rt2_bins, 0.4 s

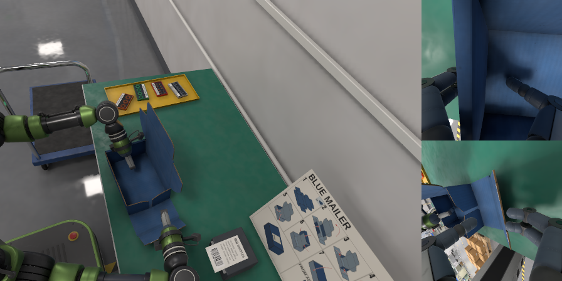R 487 -217 70, 11 62 -78, -12 -77 -62, 44, tips 0 -32 130, 12 31 131, -12 28 128. L 473 124 6, 18 5 -98, 3 -100 -5, 45, tips 0 31 129, 12 -31 130, -12 -30 130. Base. Camera 354 -502 913, 40 50 -76, 88 -45 16

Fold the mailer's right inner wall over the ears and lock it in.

0 128 129 128 128 128 128 167 128 128 128 128 128 128 128 130 130 128 128 128 128 128 128 137 128 129 129 128 128 128 128 128 128 128 128 128
